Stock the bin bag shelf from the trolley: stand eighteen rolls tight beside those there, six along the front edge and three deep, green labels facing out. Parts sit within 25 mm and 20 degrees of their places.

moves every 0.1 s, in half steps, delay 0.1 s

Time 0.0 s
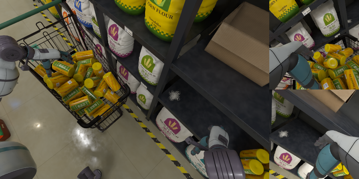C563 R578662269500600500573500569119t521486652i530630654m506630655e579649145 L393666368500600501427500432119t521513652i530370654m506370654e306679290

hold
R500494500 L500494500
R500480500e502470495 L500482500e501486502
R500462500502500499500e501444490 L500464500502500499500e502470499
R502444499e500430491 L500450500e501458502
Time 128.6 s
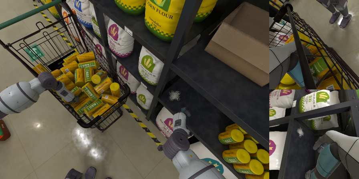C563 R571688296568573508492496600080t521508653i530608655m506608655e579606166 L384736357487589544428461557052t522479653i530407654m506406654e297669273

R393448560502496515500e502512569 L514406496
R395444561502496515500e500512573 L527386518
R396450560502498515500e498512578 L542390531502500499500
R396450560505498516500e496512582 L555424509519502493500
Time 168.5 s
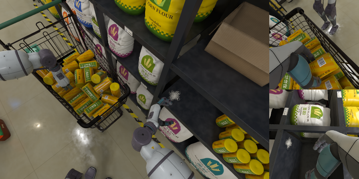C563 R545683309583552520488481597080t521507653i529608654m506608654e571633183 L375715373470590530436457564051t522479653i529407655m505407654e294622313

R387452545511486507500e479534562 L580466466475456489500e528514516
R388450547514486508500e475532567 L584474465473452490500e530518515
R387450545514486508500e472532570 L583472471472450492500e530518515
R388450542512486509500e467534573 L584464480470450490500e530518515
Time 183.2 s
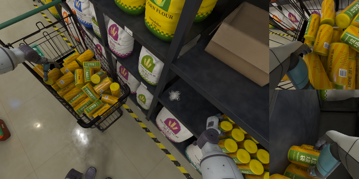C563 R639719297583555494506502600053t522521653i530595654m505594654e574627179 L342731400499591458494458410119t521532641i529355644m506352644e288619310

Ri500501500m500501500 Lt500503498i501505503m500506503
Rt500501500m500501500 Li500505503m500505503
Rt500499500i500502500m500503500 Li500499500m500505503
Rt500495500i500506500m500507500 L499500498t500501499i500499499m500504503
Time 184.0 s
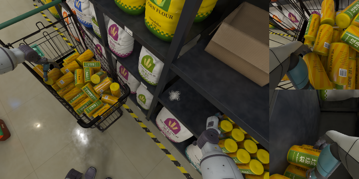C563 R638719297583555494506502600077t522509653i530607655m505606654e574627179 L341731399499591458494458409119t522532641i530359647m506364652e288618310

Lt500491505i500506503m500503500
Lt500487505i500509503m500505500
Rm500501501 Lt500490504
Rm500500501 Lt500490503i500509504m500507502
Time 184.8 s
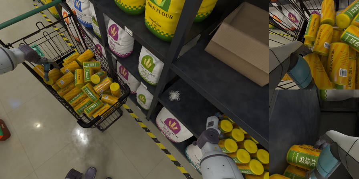C563 R639719297583555494506502600081t522507653i530609655m506610655e574627179 L341731399499591458494458410119t522519647i530366650m506369653e288619310

Lt499495502i499509503m500507502
Lt499492503i500509504m500508502
hold
hold
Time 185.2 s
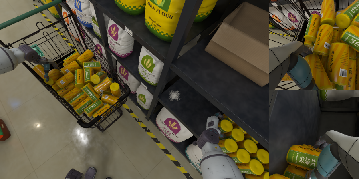C563 R639719297583555494506502600081t522507653i530609655m505609655e574627179 L341731400499591458494458410119t521517648i529369652m506371654e288619310

R502502499m501500499
hold
hold
Lt500493502i500510503m500507500
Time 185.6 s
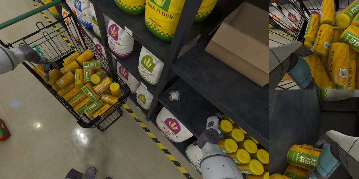C563 R639719297583555494506502600081t522507653i530609655m506608654e574627179 L341731399499591458494458410119t521515650i530370653m506374655e288619310

hold
hold
hold
R481490500 L502480503
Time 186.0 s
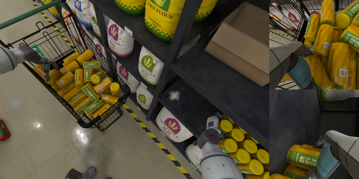C563 R639719297583555494506502600081t522507653i530609655m506608654e574627179 L341731399499591458494458410119t521514650i530373654m506375655e288619310

R461478500 L503456510
R433468498 L505426520
R413466492e507478477 L512406523
R395470473 L538396521498502497500
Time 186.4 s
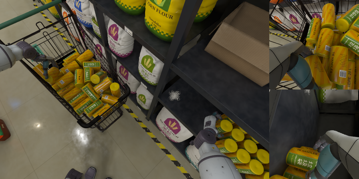C563 R628715297583555494506502600081t522507653i530609655m506608654e575624175 L342720402499591458494458409118t521513651i530373654m506376655e287614310

R388474453 L566402512493504492500t501494501i499509503m500508500
R378484452499498498500 L592416494487508487500t501491502e521486523
R374488466500496496500 L607428475483512484500e524492525
R367496489500490493500 L613436467482512483500e529500525
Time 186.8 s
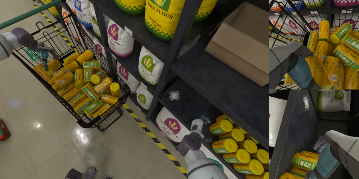C563 R607710289584555495505501600081t522507653i530609655m506608654e575621167 L355703403503589454489455412117t522512651i530371654m506378655e288611313

R364500510501486490500 L612440465480512482500e532506525
R363498524503484486500 L612436465479510480500e537508527
R363502524502484487500 L614440464479510480500t499491502e540508527
R366492530503484486500 L615438466481510481500e544506530
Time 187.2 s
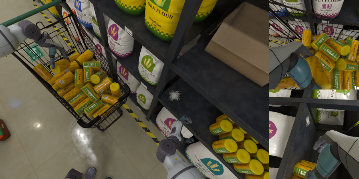C563 R575708290588548506494500600081t522507653i530609655m506608654e573629170 L382688394511580441473445421115t522512651i529373655m506379655e297612320

R370488532502484487500e482550548 L612440465480510482500e549510531
R369484535502484487500e479550555 L614440464480510482500e554512531
R368480537503482486500e474552558 L615438466479510480500e558512530
R372478540503482486500e471554560 L615438466479510480500e561512531
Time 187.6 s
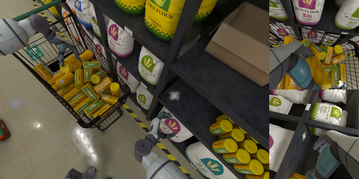C563 R551705296590540516483499599081t522507653i530609655m506608654e569637178 L403676387515571431461440430115t521512651i529373655m506379655e305614325

R375474540502484487500e467552565 L612440465480508482500e564514529
R376468542503484486500e463550571 L611440463480508482500e568514527
R377468544502482485500e461548575 L609442464480508482500e570512528
R378468546501482486500e458546577 L598450469480508486500e567512525
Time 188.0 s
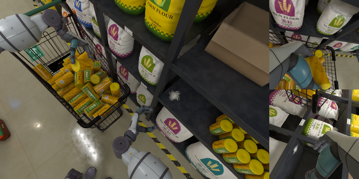C563 R523699305591531528471499596081t522507653i530609655m506608654e562648192 L427662379519558420448437442114t521511652i529373655m505379655e318616331

R379462547502484487500e455540581 L587454473483506487500e561510519
R383456550503484486500e450534584 L566462479487504489500
R383458550502484485500e448530585 L548474483490502492500
R384454551502484485500e447524586 L525484492494500494500
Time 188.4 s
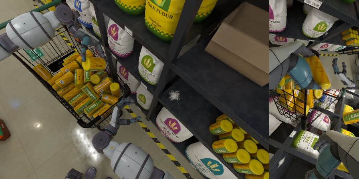C563 R498691316590521539459501591081t522507653i530609655m506608654e553657209 L446652373519545413439436453113t521510652i529373655m505379655e331618335

R388452554503482486500e445518587 L508494498
R391448556503482486500e446510589
R392448558502484487500e442504589
R395440559502484487500e440496590 L500496500500500500500
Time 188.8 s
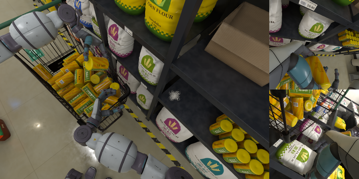C563 R473680327586510550449504586081t522507653i530609655m506608654e540661228 L449650372520543412438436455113t521510652i529373655m505379655e333619336

R398440559501484486500e441488587 L500498500
R403438561501484486500e444482585
R410432564503484486500e446474581
R421438559503486489500e454472570
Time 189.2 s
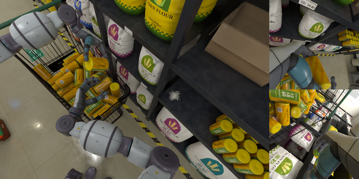C563 R451667341580501560441509580081t522507653i530609655m506608654e527659247 L450650372520543412438436455113t521510652i529373655m505379655e334619336

R434446549501488490500e459474560
R448456538502490492500e470476546
R462468530501492495500
R480480517
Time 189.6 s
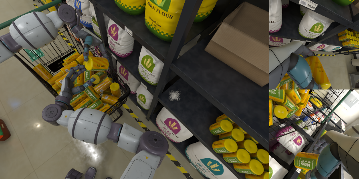C563 R435654353574493567435513574081t522507653i530609655m506608654e517653262 L449650372520543412438436455113t521510652i529373655m505379655e334619336

hold
hold
hold
hold
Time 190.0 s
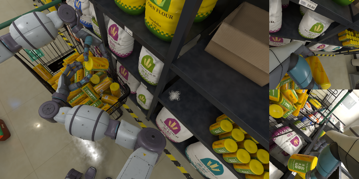C563 R433653354574493567434514574081t522507653i530609655m506608654e516653262 L450650372520543412438436455113t521510652i529373655m505379655e333619336

hold
R514504512509502504500t500501500i500499500m499499500
R531508528516504507500
R544506539513504506500e520496490
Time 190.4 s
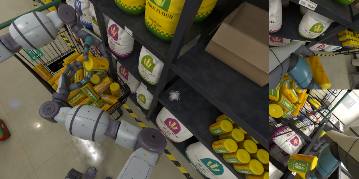C563 R434653355574492567434511574081t522507653i530608655m506608654e517653262 L449650372520543412438436455113t521510652i529373655m505379655e333619336

R551498542507502503500i500499500e527484495
R546494538e528480497
R534496529e521486497
R518496515e511490498
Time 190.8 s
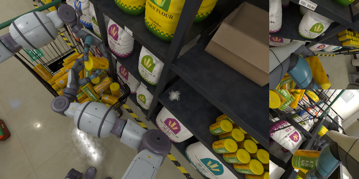C563 R445653364576490565435504576079t522508653i530607655m505608654e522650260 L450650372520543412438436455113t521510652i529373655m505379655e333619336

hold
hold
hold
R500500500
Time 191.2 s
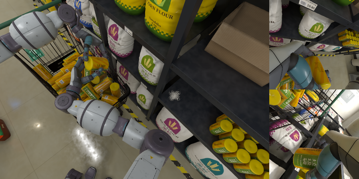C563 R446653365576490565435505576079t522508653i530607655m505608654e523650260 L449650372520543412438436455113t521510652i529373655m505379655e333619336

hold
Rt500502500i500498500m500498500
Rt500506500i500495500m500495500
Ri500495500
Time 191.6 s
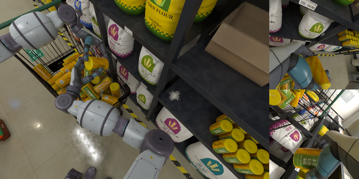C563 R446653365575490565435505576078t522508653i530607655m505607654e523650260 L450650372520543412438436455113t521510652i529373655m505379655e333619336

Rt500505500i500495500m500495500
Rt499500500i501500500m500495500
hold
Rt500504500i500497500m501500500
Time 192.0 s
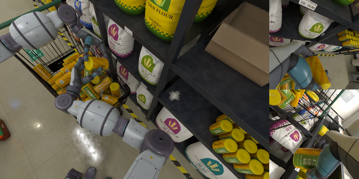C563 R446653365575490565435505576070t521512653i530603655m505601654e523650260 L450650372520543412438436455113t521510652i529373655m505379655e333619336

Rt501514500i499491500m500498500
Rt501523498i499486499m500495499
Rt501525497i500485498m500492499
Rt501525497i500483498m500491499
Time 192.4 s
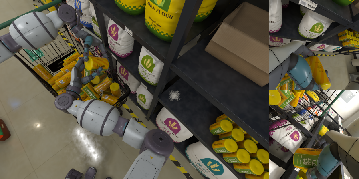C563 R446653365575490565435505576067t522514653i530602655m505601654e523650260 L449650372520543412438436455113t521510652i529373655m505379655e333619336

Rm501491499
Rt502523497
hold
Li500509503m501507501
